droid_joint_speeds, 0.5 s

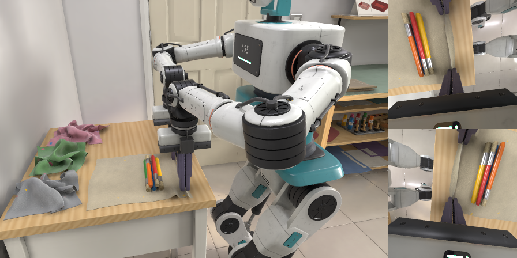R joints 79 16 -90 108 -100 90 1, 357 -9 814, -1 0 -100, 100 1 -1, 4. L joints 81 46 -92 123 80 -87 -11, 358 161 814, 0 0 -100, -100 -1 0, 3. Torso joints 305. Base. Camera 470 790 1270, -19 -89 -41, -98 21 0

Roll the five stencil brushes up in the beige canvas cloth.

[0.00, 0.00, 0.00, -0.02, 0.00, 0.00, -0.03, 1.00, 0.00, -0.01, 0.01, -0.04, 0.01, 0.00, -0.03, 1.00, 0.000, 0.000, 0.000, 0.000]
